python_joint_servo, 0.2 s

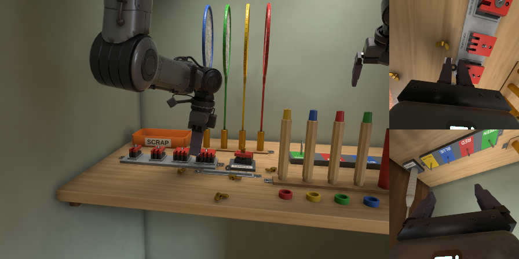R joints -2 17 1 123 -70 -79 87, 460 -256 268, 57 -8 -82, 16 99 2, 94. L joints -3 9 -8 93 -39 -89 -42, 382 234 62, 0 14 -99, 100 1 0, 16. Torso joints 532. Base. Camera -450 80 318, 96 18 -22, 19 -98 1
right.servo_j([-0.031, 0.300, 0.020, 2.151, -1.227, -1.385, 1.526])
right.gripper.move(0.094)
left.servo_j([-0.061, 0.162, -0.138, 1.619, -0.681, -1.555, -0.738])
left.gripper.move(0.016)
torso.move(0.532)
base.move(0.000, 0.000, 0.000)

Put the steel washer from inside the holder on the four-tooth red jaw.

right.servo_j([-0.031, 0.299, 0.021, 2.151, -1.228, -1.385, 1.526])
left.servo_j([0.115, 0.304, -0.430, 1.510, -0.582, -1.671, -0.593])
left.gripper.move(0.012)
